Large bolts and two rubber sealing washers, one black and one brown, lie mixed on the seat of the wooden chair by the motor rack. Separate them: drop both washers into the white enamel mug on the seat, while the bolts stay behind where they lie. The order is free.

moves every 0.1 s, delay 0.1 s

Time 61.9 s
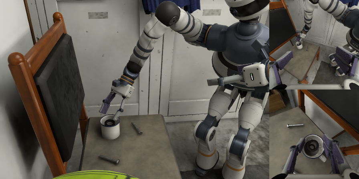C530 R474647456453575453420488559069e531545469 L566577403456548576587502549120e654572374

R500500501500500500539
R500500500
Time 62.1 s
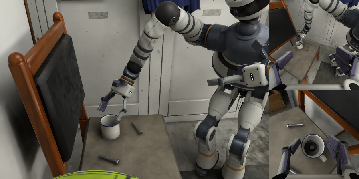C530 R474647457453575453420488559089e531545469 L566577403456548576587502549120e654572374

hold
hold
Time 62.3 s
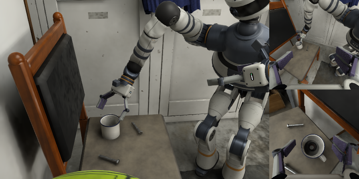C530 R474647457453575453421488559118e531545469 L566577403456548576587502549120e654572374

hold
R500499500
R500498500
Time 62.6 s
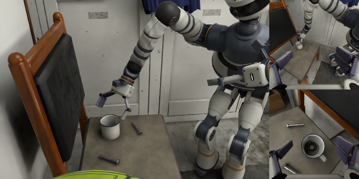C530 R474647457453575453421488559120e531545469 L566577403456548576587502549120e654572374

R500494500
R500488501
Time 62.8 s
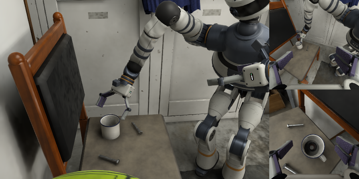C530 R474646457453575453420488559120e531545469 L566577403456548576587502549120e654572374

R501480501e514487497
R503472503e522487492
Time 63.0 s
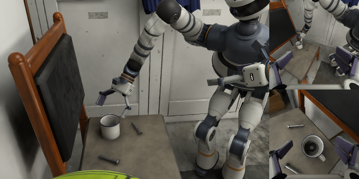C530 R474643457453575453421488560120e533542469 L566577403456548576587502549120e654572374

R506465505e528481493
R508461508e525474504
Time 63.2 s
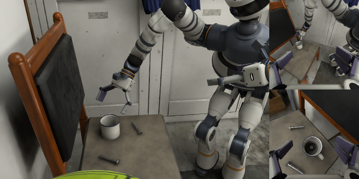C530 R475638457453575453421488559120e536540468 L566577403456548576587502549120e654572374

R510463510e524474507
R511467511e526483499
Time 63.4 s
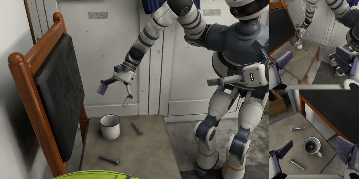C530 R476630459453575453421488560120e541536468 L566577403456548576587502549120e654572374

R511473511e527494491
R510479509e523500489
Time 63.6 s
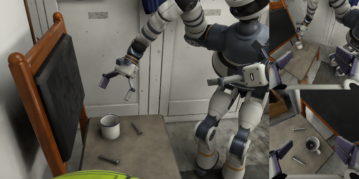C530 R479624462453575453421488560120e546532469 L566577403456548576587502549120e654572374

R507489506e513502493
hold
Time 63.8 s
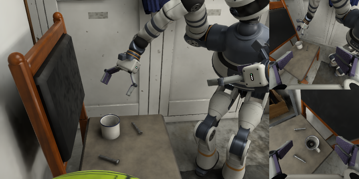C530 R481620463453575453421488560120e551532467 L566577403456548576587502549120e654572374

R500500500
hold
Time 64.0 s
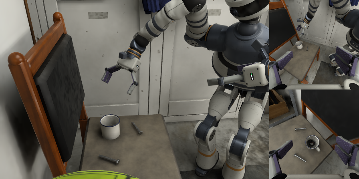C530 R481619464453575453421488560120e552532466 L566577403456548576587502549120e654572374

hold
hold
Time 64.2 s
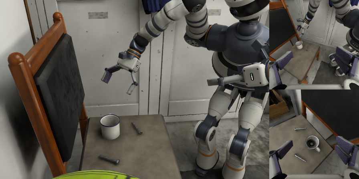C530 R481619464453575453421488560120e552532466 L566577403456548576587502549120e654572374

hold
hold
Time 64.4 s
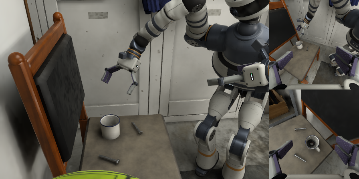C530 R481620464453575453421488559120e552532466 L566577403456548576587502549120e654572374

hold
hold
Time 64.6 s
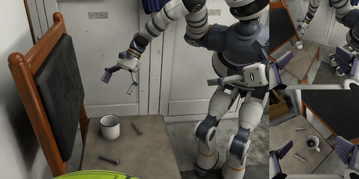C530 R481620464453575453421488559120e552532466 L566577403456548576587502549120e654572374

hold
hold
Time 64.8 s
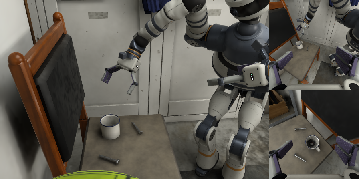C530 R481620464453575453421488559120e552532466 L566577403456548576587502549120e654572374

done
